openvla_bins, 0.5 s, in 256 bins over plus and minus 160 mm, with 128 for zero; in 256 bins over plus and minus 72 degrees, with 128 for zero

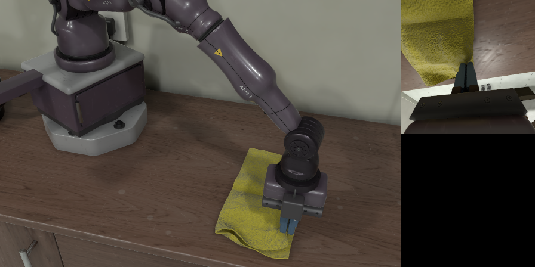R 151 151 707, 0 80 60, 97 16 -21, 2. Camera 1392, 2 -79 -61

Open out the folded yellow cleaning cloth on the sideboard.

96 90 110 129 128 131 0
